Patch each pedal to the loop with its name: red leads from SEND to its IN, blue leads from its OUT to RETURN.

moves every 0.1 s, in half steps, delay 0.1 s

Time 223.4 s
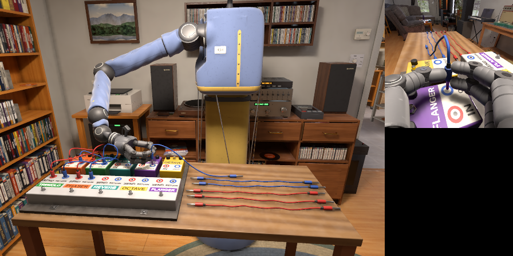C518 R456602478588525461459502409006t500484659i515512660m485513661e372528612

R501518498502500501500
R502522497
R504524498
R503522499
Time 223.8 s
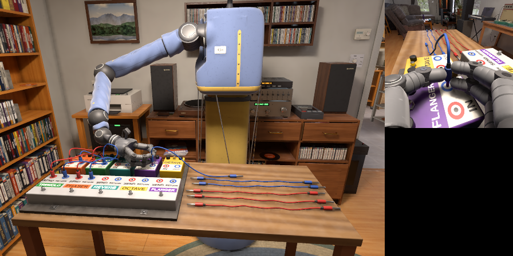C518 R456606478588526461459503409006t500484659i515512660m485513660e373529611

R501518498m500488493
Rt500513492i500492496m500487493
Rt500514491i500490495m500486492
Rt500515490m500485491
Rt500511493i500492496m500489494
R501506498t500504498i500497499m500496498
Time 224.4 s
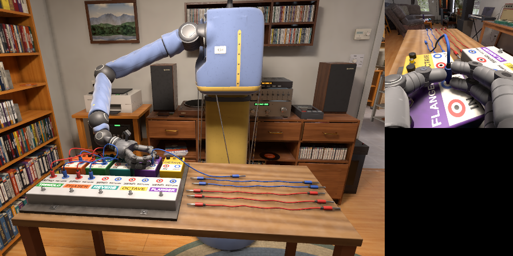C518 R456608478588526461459502409006t500484659i515512660m485513660e374530611

R501504498t500499500i500501500m500501500
R501502498t500498500i500502500m500502500
R502498497501500503500t500496500i500504500m500504500
R506484494505498519500t500495500i500505500m500505500
R511472493508498533500i500505500m500505500
R515476495508498526500t500498499
